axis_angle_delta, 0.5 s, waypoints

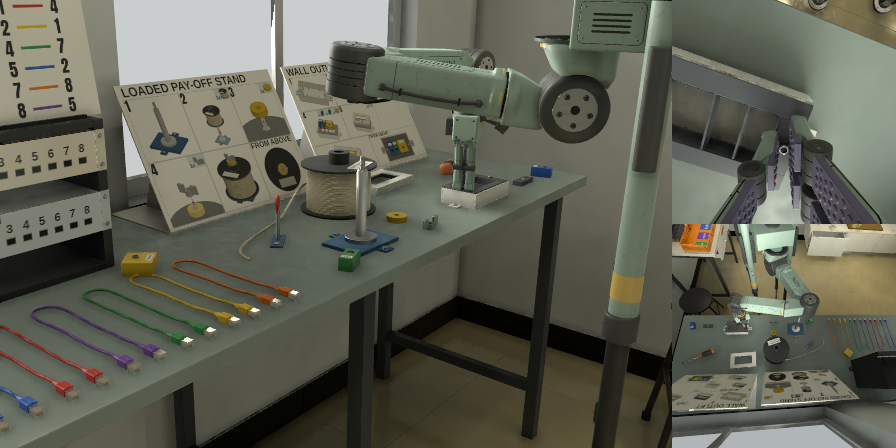R 456 -281 55, 1 0 -100, -6 100 0, 7. Base. Camera 94 1282 464, 37 -88 -31, -92 -39 1

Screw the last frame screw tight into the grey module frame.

position: 0.4 0.5 0.0; rotation: 0.01 0.00 -1.00 69.0; gripper: 0.0
base: 0.0 0.0 0.0
